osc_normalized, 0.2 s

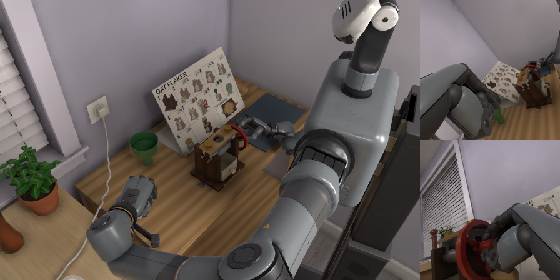R 396 -230 124, 43 89 -15, 68 -21 70, 13, tips 16 33 122, 25 63 124, 6 64 124, -14 43 56. L 443 284 323, 13 -51 -85, -21 83 -52, 0, tips 23 -44 80, 24 -48 124, 6 -44 75, -13 -40 67. Base. Camera 54 745 1090, 31 -65 -69, -90 -43 0

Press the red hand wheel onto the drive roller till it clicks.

[0.013, 0.037, -0.005, 0.000, 0.000, 0.000, 1.00, -0.001, 0.008, -0.001, 0.000, 0.000, 0.000, 0.000, 0.012, 0.006, 0.000, 0.000, 0.000, -0.016, -0.026, 0.016, 0.007, -0.001, 0.001, 1.00, 0.000, 0.000, 0.000, 0.000, 0.000, 0.000, 0.000, 0.000, 0.000, 0.000, 0.000, 0.000, 0.000, 0.000, 0.000]
